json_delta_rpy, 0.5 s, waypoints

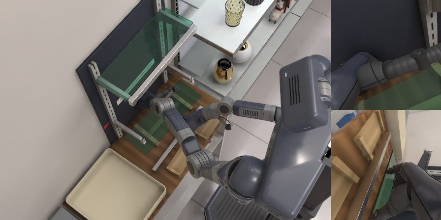R 475 -38 862, 67 -7 -74, 13 99 3, 69, tips 16 -12 123, 21 106 124, 6 37 69, -9 35 63, -19 33 62. L 655 -26 872, 7 -13 -99, -99 10 -9, 38, tips 122 -4 42, 21 -57 125, 4 -57 125, -12 -57 122, -27 -68 109. Base. Camera 29 594 2528, 30 -34 -89, -81 -58 -5

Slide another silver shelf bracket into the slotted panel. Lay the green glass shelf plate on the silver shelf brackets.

{"right": {"position": {"x": 24.1, "y": -2.5, "z": -26.1}, "grip": 0.71, "thumb": {"thumb_x": -1.0, "thumb_y": 0.0, "thumb_z": 0.0}, "index": {"index_x": 0.1, "index_y": -0.1, "index_z": 0.0}, "middle": {"middle_x": 0.0, "middle_y": -0.3, "middle_z": 0.0}, "ring": {"ring_x": -0.3, "ring_y": -0.1, "ring_z": 0.3}, "little": {"little_x": 0.0, "little_y": 2.0, "little_z": -3.0}}, "left": {"position": {"x": -2.5, "y": 1.5, "z": -39.6}, "thumb": {"thumb_x": -0.2, "thumb_y": 2.2, "thumb_z": -1.5}, "index": {"index_x": 0.0, "index_y": 0.1, "index_z": 0.0}, "middle": {"middle_x": 0.0, "middle_y": -0.5, "middle_z": -0.2}, "ring": {"ring_x": 0.0, "ring_y": 0.4, "ring_z": 0.2}, "little": {"little_x": 2.9, "little_y": -0.3, "little_z": -0.4}}, "base": {"forward": 0.2, "left": 0.3, "turn_left": 0.0}}
